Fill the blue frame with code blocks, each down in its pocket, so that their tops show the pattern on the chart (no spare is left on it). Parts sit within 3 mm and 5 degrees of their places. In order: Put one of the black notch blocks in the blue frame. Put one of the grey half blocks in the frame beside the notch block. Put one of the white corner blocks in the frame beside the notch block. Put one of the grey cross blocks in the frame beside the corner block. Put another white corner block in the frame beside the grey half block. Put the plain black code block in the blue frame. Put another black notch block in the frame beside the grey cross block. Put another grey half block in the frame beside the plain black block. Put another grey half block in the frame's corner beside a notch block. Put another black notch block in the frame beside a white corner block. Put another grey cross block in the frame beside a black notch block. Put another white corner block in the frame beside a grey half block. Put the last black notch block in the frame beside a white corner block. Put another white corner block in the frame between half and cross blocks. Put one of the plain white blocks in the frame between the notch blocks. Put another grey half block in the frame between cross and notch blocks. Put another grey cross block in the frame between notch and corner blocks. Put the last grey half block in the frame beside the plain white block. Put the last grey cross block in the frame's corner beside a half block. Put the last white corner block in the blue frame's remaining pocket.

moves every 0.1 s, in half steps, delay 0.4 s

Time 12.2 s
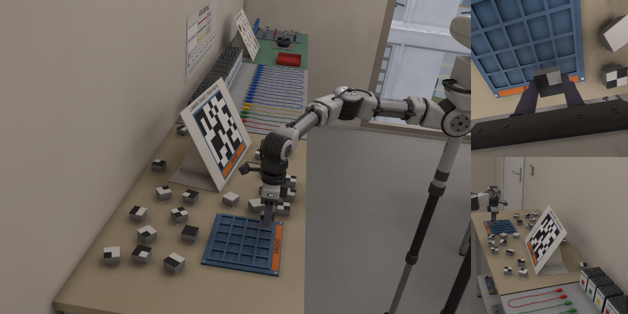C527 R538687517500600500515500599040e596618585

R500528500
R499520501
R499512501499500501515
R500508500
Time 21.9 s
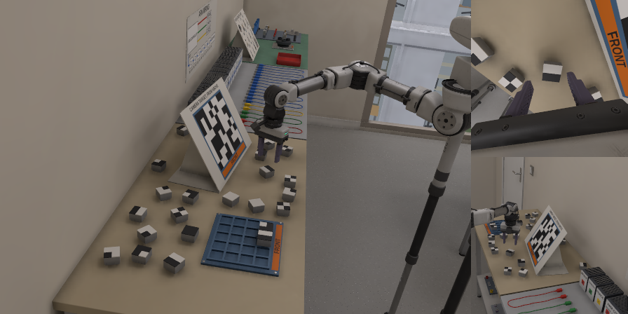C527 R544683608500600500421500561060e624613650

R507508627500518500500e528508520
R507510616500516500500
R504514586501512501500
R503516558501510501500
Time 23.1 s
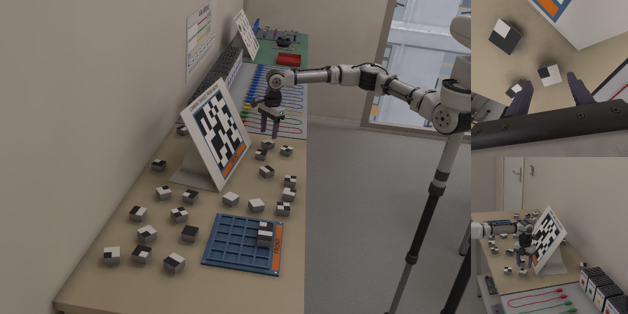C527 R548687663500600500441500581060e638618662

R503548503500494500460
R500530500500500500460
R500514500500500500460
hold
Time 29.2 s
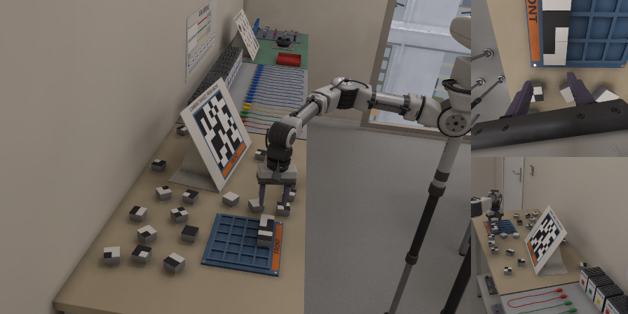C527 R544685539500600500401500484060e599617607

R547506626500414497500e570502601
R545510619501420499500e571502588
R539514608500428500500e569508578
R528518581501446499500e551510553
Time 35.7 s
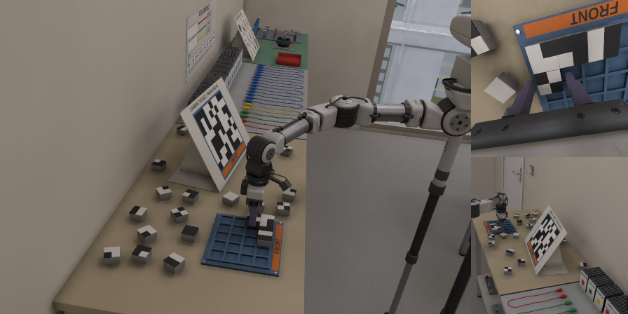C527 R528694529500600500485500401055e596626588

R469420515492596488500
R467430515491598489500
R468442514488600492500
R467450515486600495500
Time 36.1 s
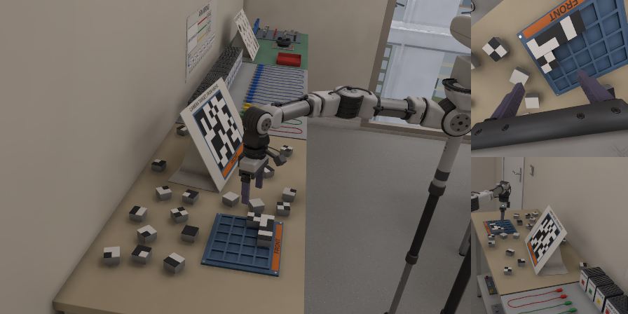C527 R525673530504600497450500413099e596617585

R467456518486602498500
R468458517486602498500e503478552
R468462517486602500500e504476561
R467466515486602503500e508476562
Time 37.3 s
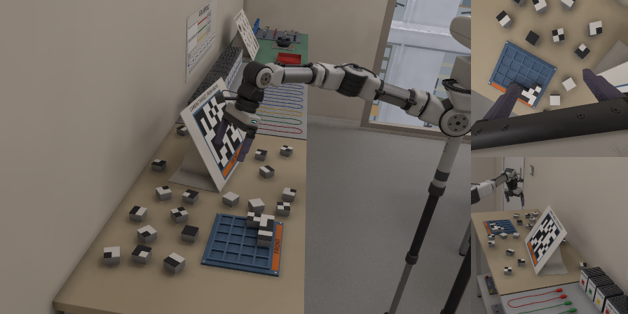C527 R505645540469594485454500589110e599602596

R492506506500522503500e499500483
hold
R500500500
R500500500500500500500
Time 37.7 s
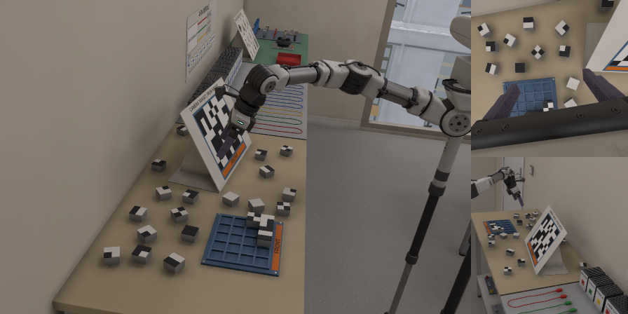C527 R500644542457590504509500600110e600598591

R501500501
R516496515
R534492531
R559490557
R578490575e533476626
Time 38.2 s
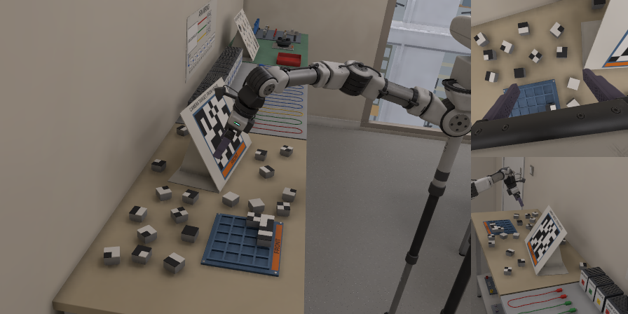C527 R499644543457590506515500599110e600598589

R583494581501500499500e537494627
R578500572e535510609
R556512552
R535518533
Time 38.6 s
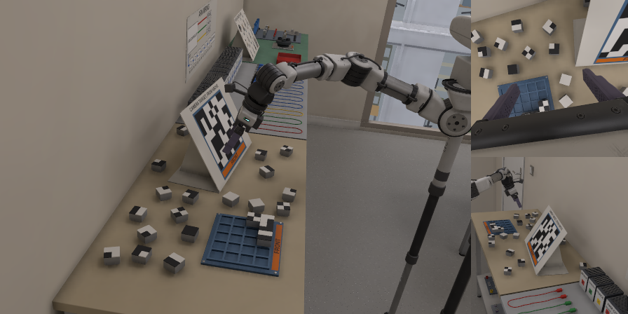C527 R508643551457590506514500599110e602595601

R517514514
R506508505
R500502500
hold
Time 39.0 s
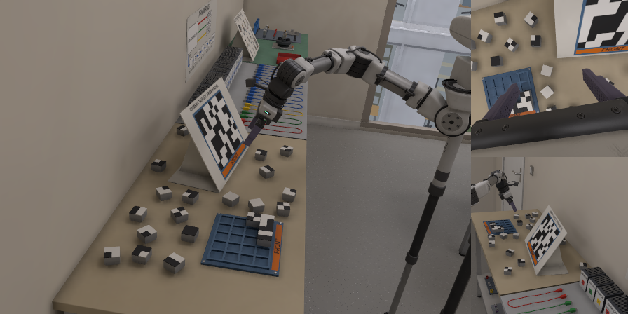C527 R521643563456590506514500599110e610594624

hold
B502502499
B506507498
B511513496
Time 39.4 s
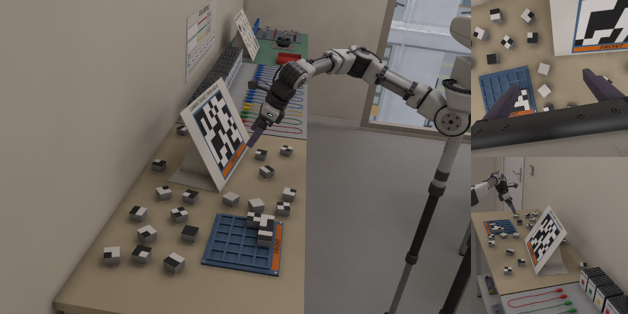C527 R523644564457590506514500599110e611595626

B515518494
B520522493
B524527491
B527531490
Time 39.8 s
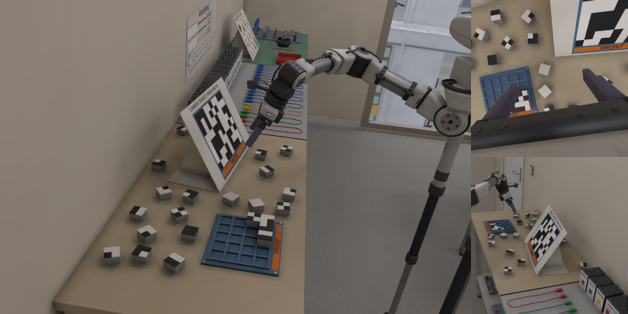C527 R522644564457590506515500599110e610595625

B530535488
B533538488
B536540487
B538542486
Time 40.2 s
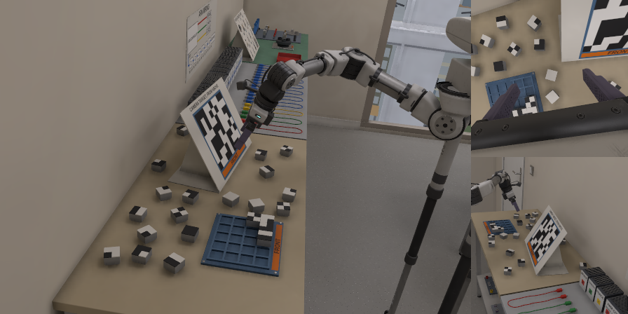C527 R513644559457590507517500599110e604595619

B539544485
B539545485
B540545485
B540545485
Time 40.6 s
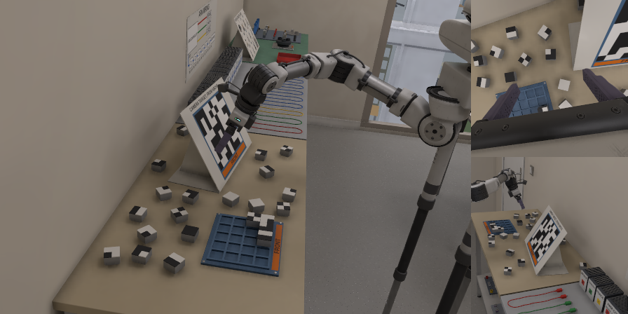C527 R499644551458590509520500598110e592595608

B539544485
B537543486
B536541487
B533538488
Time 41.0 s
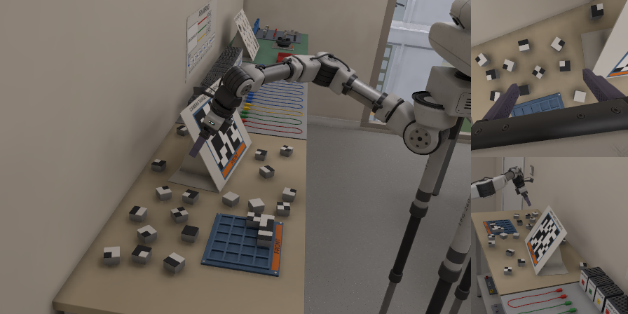C527 R482644543458590511525500597110e578595596

B530534489
B527531490
B524527491
B520522492
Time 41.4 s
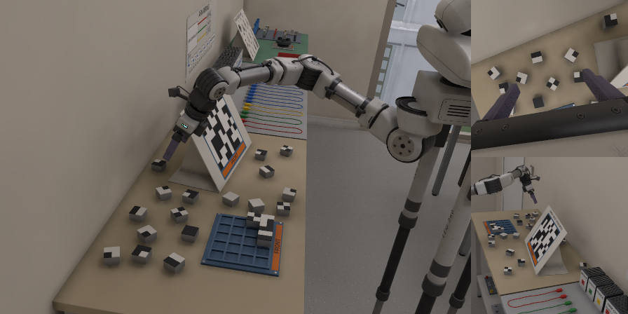C527 R465644535458590512528500596110e563595585

B515517494
B511513496
B506508498
hold
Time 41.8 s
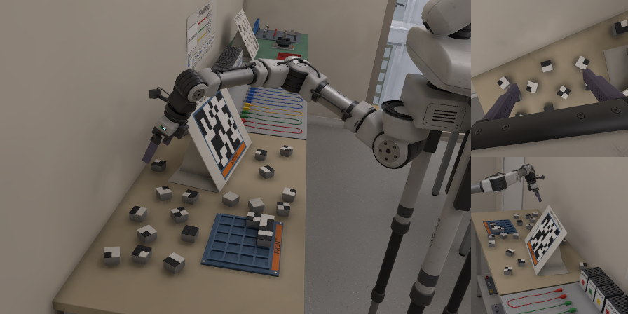C527 R454644530459590514531500595110e552595577

hold
hold
hold
hold
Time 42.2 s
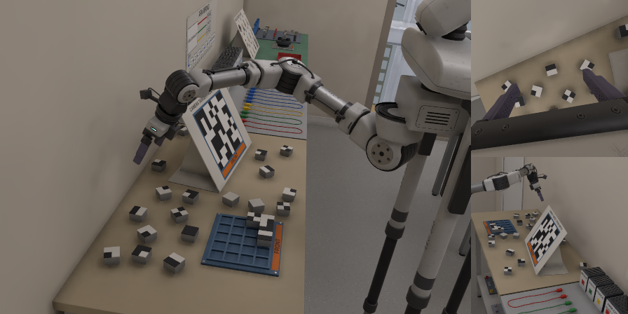C527 R449645529459590514532500595110e547595574

R504514520497514492460
R509532546494530483460
R514560576486550474460
R516580594480562468500e489546506
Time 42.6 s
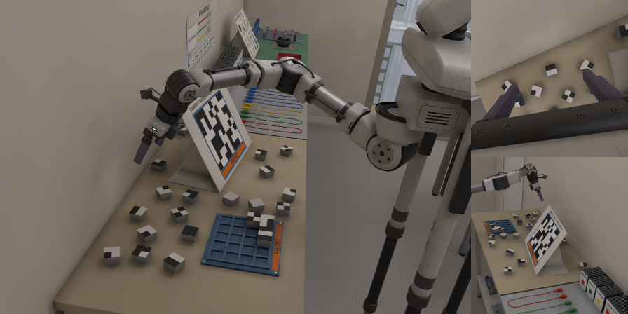C527 R450644529459590514532500595110e547595574

R518600601473566467461e492558512
R517610596474562473500e492566514
R514616579475552480500e498570517
R509614558483538486500
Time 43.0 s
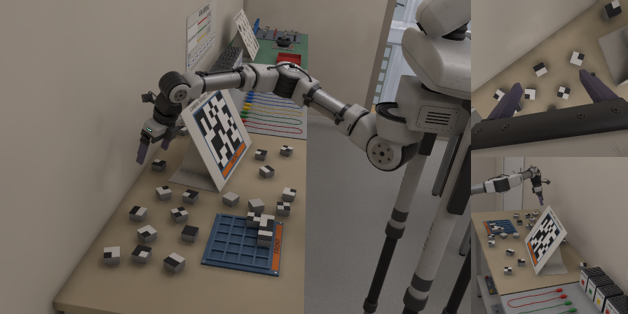C527 R452653540475596516555500584092e546599574

R505594535490522493500
R502566515494510497500
R500532506
hold
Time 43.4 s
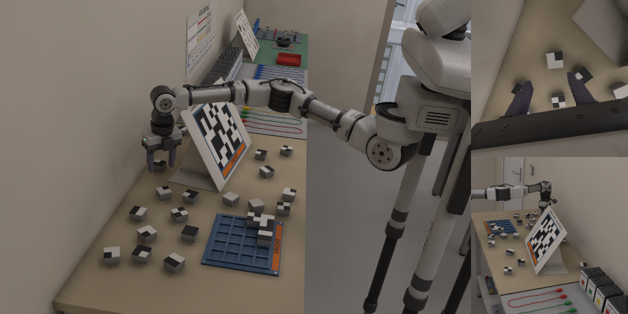C527 R455676558498600503584500555060e545611576

hold
hold
R503520500
R504540498
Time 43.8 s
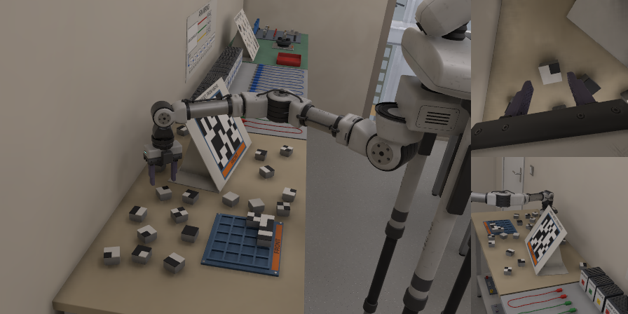C527 R456688561500600500587500549060e545621577

R504552498501500499500
R501546501501500499460e498516496
R500532500500500500460
R500514500501500501460
R500504500
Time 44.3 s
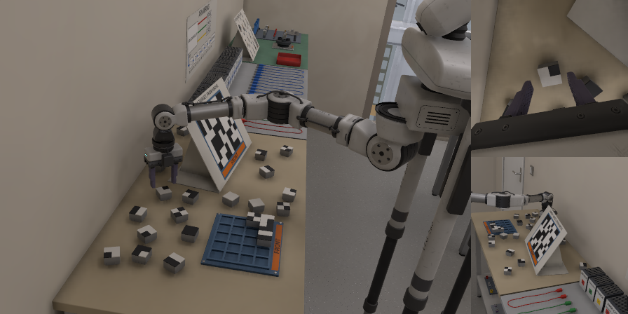C527 R456691561500600500587500549060e545623578

R499500501500500500460
R500500500500500500490
R500500500500500500490
R500500500500500500490
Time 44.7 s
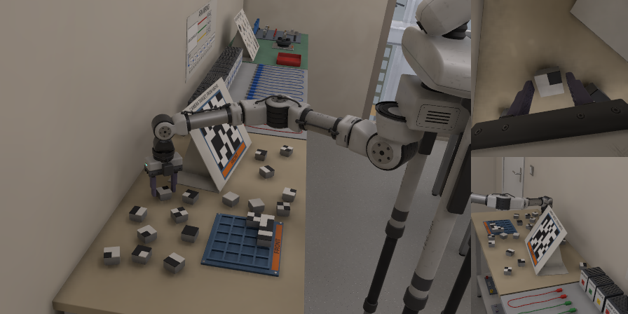C527 R457698561500600500587500549049e545625577

hold
hold
hold
hold
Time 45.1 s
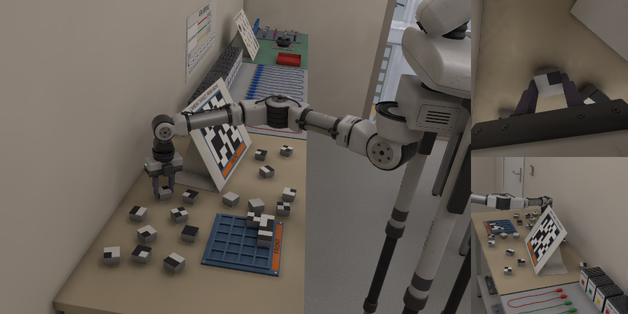C527 R457698561500600501587499549040e545625577

hold
R503476497
R511452491500496500500
R544442467500484500500
R583450441499470499500e550458552
R606462424500462497500
R613474420500458497500
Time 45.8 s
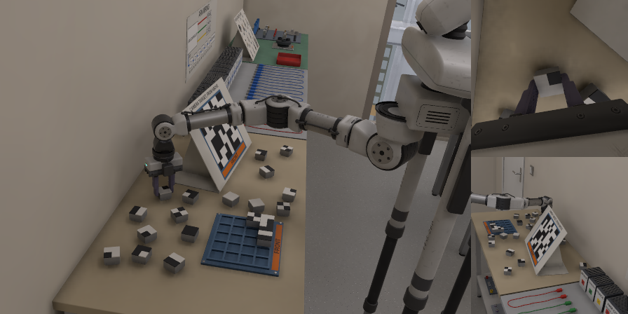C527 R457697560500600501587499549040e545625577

R613484417500458497500e539482534
R612490418500458497500e535482527
R613492417500458497500e526484519
R613496417500458497500e519488512
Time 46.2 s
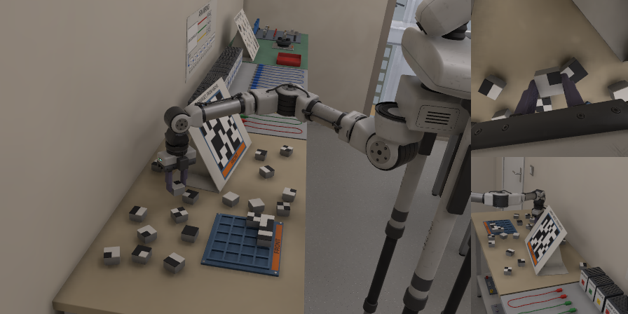C527 R470686550499600501577500563040e553617586

R613498417499458499500e513492509
R610502417499458499500e504498504
R605506420499460499500e493498493
R595512427500464497500e484502488
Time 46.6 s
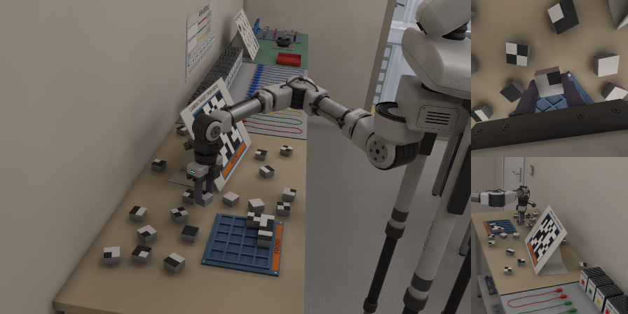C527 R493684533500600501555499583040e561614592

R572516447500472497500e483504486
R547516464499482499500
R523512484499492499500
R508506494
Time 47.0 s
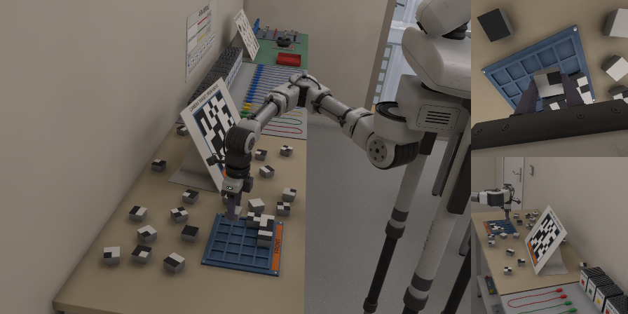C527 R515683516499600501529500596040e562612593

hold
hold
R497502497
R493504496499498501500
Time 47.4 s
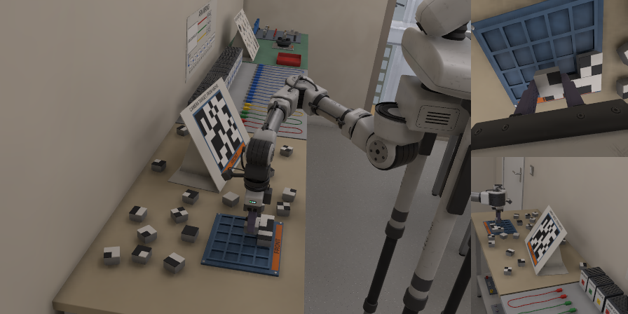C527 R525686508500600500515500599040e559613591

R493508496
R497514497
R501522499
R501528499
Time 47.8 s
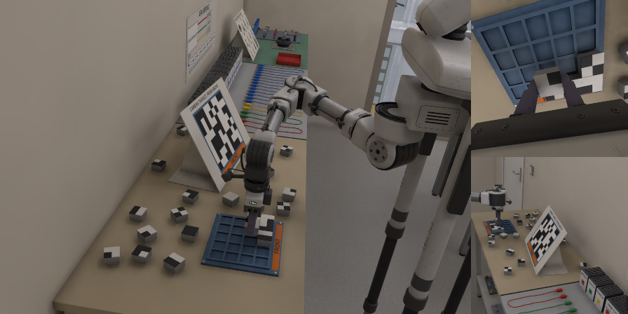C527 R525687508500600500515500599040e559614591

R503530500
R503528500
R501520501
R500512500500500500515
